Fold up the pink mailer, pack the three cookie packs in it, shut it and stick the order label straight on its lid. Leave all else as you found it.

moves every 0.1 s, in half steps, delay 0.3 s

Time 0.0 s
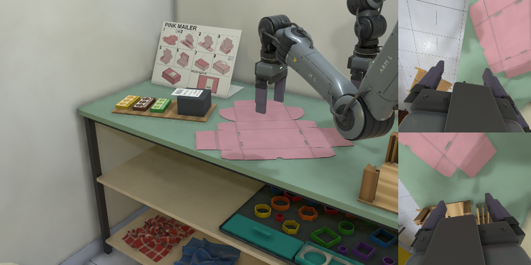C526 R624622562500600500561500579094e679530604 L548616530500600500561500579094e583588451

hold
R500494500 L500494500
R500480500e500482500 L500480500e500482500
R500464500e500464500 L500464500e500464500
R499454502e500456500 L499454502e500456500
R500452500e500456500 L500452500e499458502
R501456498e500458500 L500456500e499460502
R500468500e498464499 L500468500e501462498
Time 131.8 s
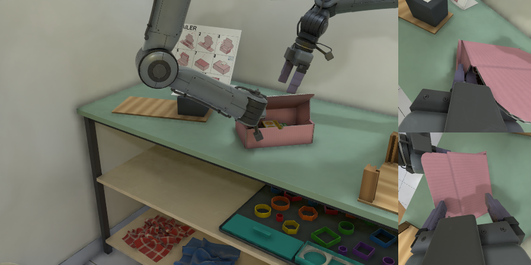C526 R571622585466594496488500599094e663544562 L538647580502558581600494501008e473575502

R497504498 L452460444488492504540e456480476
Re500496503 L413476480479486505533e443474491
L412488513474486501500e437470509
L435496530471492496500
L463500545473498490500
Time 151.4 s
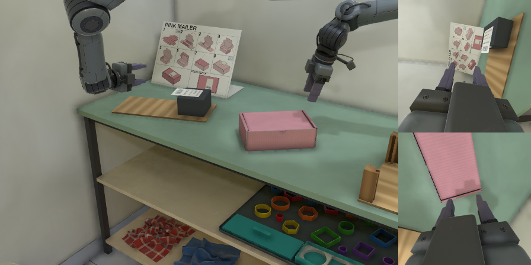C526 R593629587482596521502479598054e676544550 L448617617558514580492599489044e431544516

R568450531532508486500
R562452530531506488500
R539470518520504492500
R515490506
R498498503
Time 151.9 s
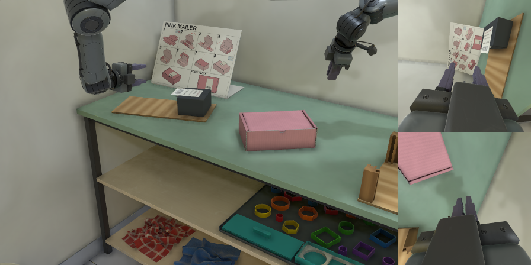C526 R612615596498586550504450586003e690534540 L448617617558514580492599489044e431544516

hold
hold
hold
hold
B501501495
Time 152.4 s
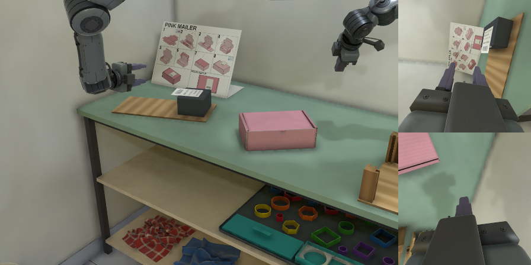C526 R618611598502582558503442582000e693531537 L448617617558514580492599489044e431544516

B504506481
B507512463
B510515452
B510515451
B508512460
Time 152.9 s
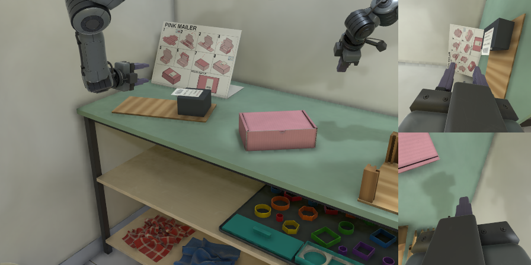C526 R620611597504582558506442581000e693531535 L452618622561514578491599489044e431544519

B504507478
hold
hold
hold
hold
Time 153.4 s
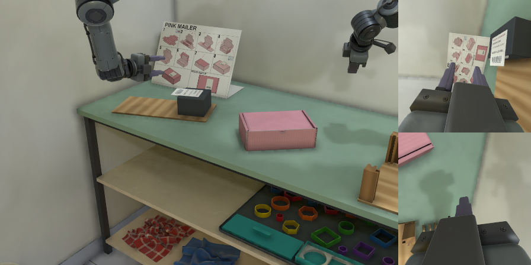C526 R627611593512582557517442580000e691531519 L464617641571514569490599490044e429544544

hold
hold
R500506500 L500506500
R500520500e500518500 L500520500e500520500
R500536500e500536500 L501536498e500536500
R500546500e500544500 L501546498e502546501
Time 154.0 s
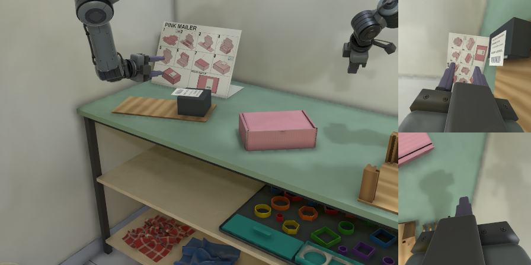C526 R627611593511582557517442580000e691531520 L463617641571514569490599490044e429544543

R500548500e500542500 L500548500e506548502
R500546500e500542500 L502546501e504546501
R501536498e501540498 L500536500e498538499
R500520500e501532498 L500520500e490524497
R500506500
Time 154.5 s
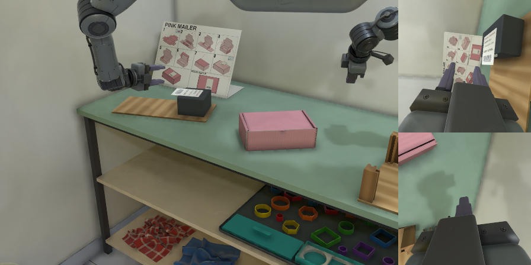C526 R627621593511582557517442580000e691539520 L463627640571514569490599490044e430554543

L499500502
hold
hold
hold
R454504489497490500500 L502542501
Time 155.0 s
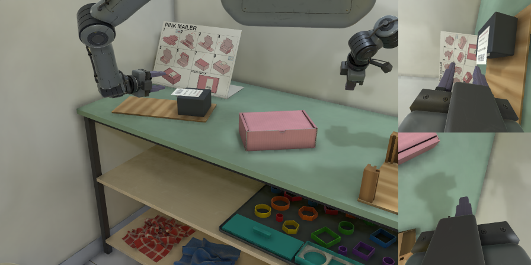C526 R627626593511582557517442580000e691546520 L463632641571514569490599490044e429559543

R410508478496480499500 L507580507
R395508475494476498500 L527578521
R395508475494476498500 L539556538
R394508476494478498500e443558538 L538532539
R395508475494478498500 L530514531
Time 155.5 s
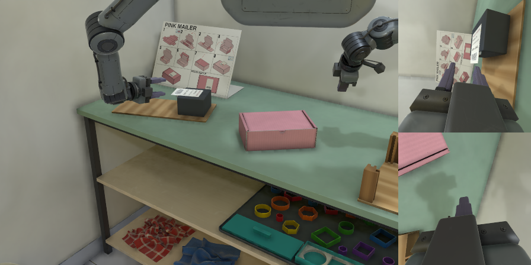C526 R617627590507583556511444582000e688550523 L464641641571514569490599490044e436567546

R394508474493476500500 L516506519
R395508472493476500500 L510502510499500502480
R396508473496476499500 L505498503
R396508473496478499500 L500492503500500500460
R397508476494478498500 L500494500500500500460
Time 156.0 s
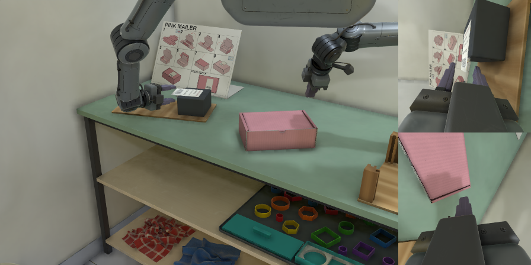C526 R588629584496586551492448585000e672566531 L473649649571514569490599491044e449574555

R401508474493478500500 L498498499500500500460
R440504484497486500500 L498496499500500500470
R483500496 L501486498
L489464487
R501500498 L475438473
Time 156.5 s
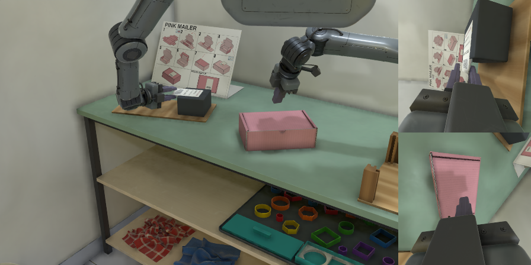C526 R560631577486588545473453584000e649581533 L473648650571514569490599490016e448573554

L462426463500500500500
L474428467500502500500
L523452465504516501500
L565478458509530501500
L585490453509536501500
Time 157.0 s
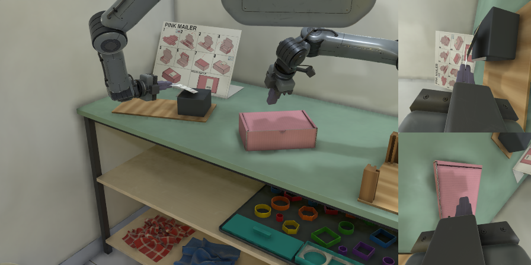C526 R557631576485588544471453583000e648581534 L468636645571515569489599490000e433563547

L585490453509538501500
L582492453510538503500
L582492453510538503500
L582492450509538501500
L581492452508538503500
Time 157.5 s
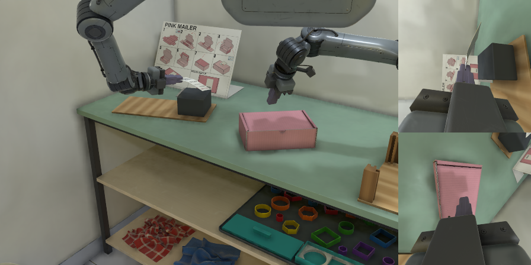C526 R558631576485588544471453583000e648581534 L483629633586512550487599499000e428555547

L581492452509538504500
L579492451510538503500
L579492451509536501500
L579492451508536503500
L579492451509538504500
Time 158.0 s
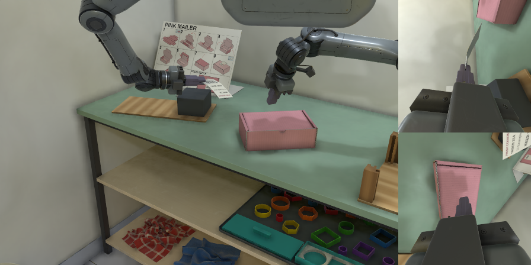C526 R558631576485588545471453583000e648581534 L506626620598511519486598513000e429551556

L578494452509538504500
L578494452509538504500
L575494453509536504500
L574502454508534503500
L573514456508532503500
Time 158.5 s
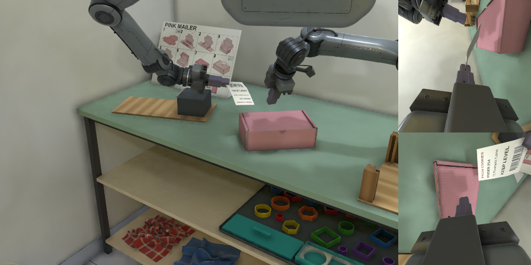C526 R557631576485588545471453583000e648581534 L527624606598513485491596526000e435549568

L574538462506520502500
L568558470
L542542478
L515514493
hold
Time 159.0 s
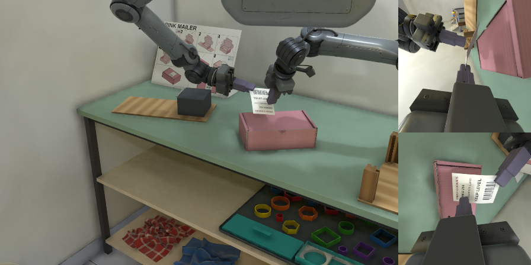C526 R558631577485588545471453583000e648581534 L548628594590517460498594535000e448551581

hold
L498520506502500501500
R500502500 L496538512504500501500
R499516502 L498540516506500499500
R499532502 L498534516507500500500
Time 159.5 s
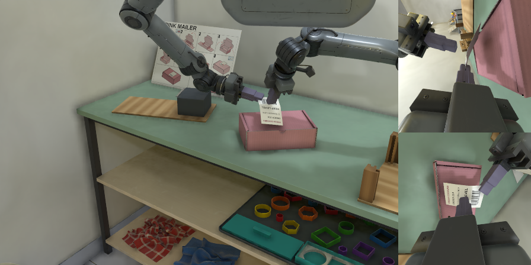C526 R558631576485588545471453583000e648581534 L553633591590518459498594535000e453556582

R502536504 L498526516506500502500
R502536501 L499520512504500501500
R500532500 L500514507504500501500
R500528500 L500510503
hold
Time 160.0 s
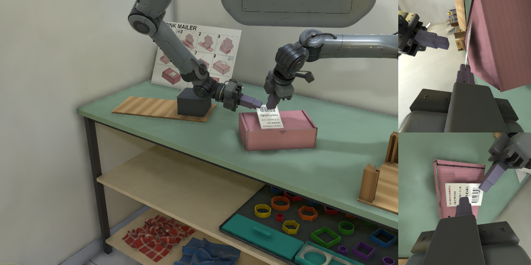C526 R558637577486588545471453583000e650576542 L552643595590520460497592540000e460560583

R500504500 L500500500
hold
hold
R500518500
R500536500
